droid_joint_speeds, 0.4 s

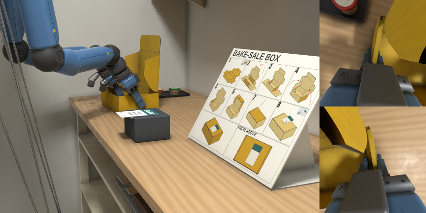R joints -37 4 89 -20 -70 42, 496 8 898, 51 -2 -86, -4 -100 0, 27. L joints 5 -6 97 3 -63 -7, 504 241 882, 48 -1 -88, -3 -100 -1, 13. Torso joints 805. Base. Camera -78 -1403 1196, 41 89 -20, 91 -42 -1

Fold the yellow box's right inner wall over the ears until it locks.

[0.00, 0.01, -0.02, -0.06, -0.05, 0.02, 0.85, -0.01, 0.00, 0.00, 0.00, 0.00, 0.01, 0.95, 0.000, 0.000, 0.000, 0.000]
